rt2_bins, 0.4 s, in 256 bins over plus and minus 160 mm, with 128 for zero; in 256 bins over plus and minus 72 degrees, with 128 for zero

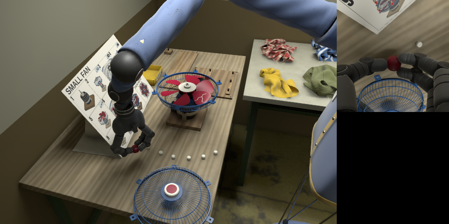R 744 198 53, -3 -3 -100, -51 -86 5, 17, tips 0 -21 158, 15 19 160, -15 18 160. Base. Camera 316 779 782, 34 -70 -62, -91 -41 -4

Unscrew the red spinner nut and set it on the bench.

0 132 145 91 127 128 117 252 128 128 128 128 128 128 128 127 127 128 128 128
